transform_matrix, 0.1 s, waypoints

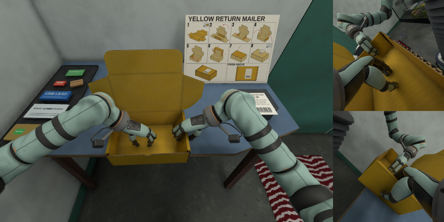R 473 -56 835, 0 21 -98, -1 98 21, 17, tips 12 26 103, 14 55 105, 3 56 105. L 467 81 816, 1 -3 -100, -8 100 -3, 26, tips 12 -20 105, 18 -58 105, 4 -59 105. Base. Head 0 35. Camera 193 1 1285, 67 0 -74, 0 -100 0
right matrix: -1.000 -0.013 -0.005 0.473 -0.014 0.978 0.209 -0.056 0.002 0.209 -0.978 0.835; gripper: 0.017; thumb: 0.012 0.026 0.103; index: 0.014 0.055 0.105; middle: 0.003 0.056 0.105
left matrix: -0.997 -0.076 0.009 0.467 -0.076 0.997 -0.030 0.081 -0.007 -0.031 -0.999 0.816; gripper: 0.026; thumb: 0.012 -0.020 0.105; index: 0.018 -0.058 0.105; middle: 0.004 -0.059 0.105
base: 0.000 0.000 0.000
head: 0.002 0.612

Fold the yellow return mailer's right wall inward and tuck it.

right matrix: -1.000 -0.010 -0.005 0.475 -0.011 0.984 0.179 -0.062 0.003 0.179 -0.984 0.829; gripper: 0.019; thumb: 0.011 0.024 0.103; index: 0.014 0.057 0.105; middle: 0.003 0.057 0.105
left matrix: -0.997 -0.075 0.007 0.468 -0.076 0.997 -0.032 0.082 -0.005 -0.032 -0.999 0.812; gripper: 0.037; thumb: 0.012 -0.009 0.106; index: 0.018 -0.059 0.105
base: 0.000 0.001 -0.001
head: -0.003 0.614
